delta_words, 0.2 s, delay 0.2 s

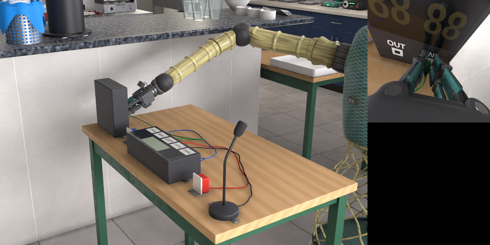R -274 668 1996, -77 42 -49, -54 0 84, 15. Base. Camera 731, 0 34 94, 100 1 0

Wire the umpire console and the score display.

R left 9 down 1 near 6 tipaway 0 close 15 B500500500
